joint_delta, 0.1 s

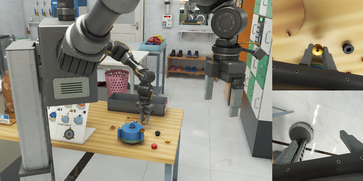R joints -19 131 19 112 -69 33 132, 416 -478 505, 0 0 -100, 0 -100 0, 110. L joints 66 42 -106 88 -57 -17 -11, 465 336 58, 0 0 -100, 57 -82 0, 24. Torso joints 894. Base. Camera 30 -1045 765, 25 91 -33, 96 -26 1

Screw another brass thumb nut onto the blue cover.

R501500500500500500500500 L500521555546438484805476 B500500500
